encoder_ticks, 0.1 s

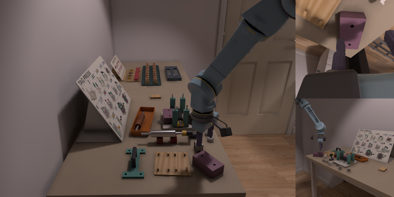R joints -19 38 -6 108 -2 39 -15, 534 127 96, 0 1 -100, 22 -98 -1, 62. Torso joints 580. Base. Camera 127 605 529, 76 -51 -41, -57 -82 -3
1826,2483,1975,3282,2024,2493,1880,62,580,0,0,2048

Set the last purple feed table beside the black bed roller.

1769,2480,1940,3348,2100,2412,2031,62,580,0,0,2048
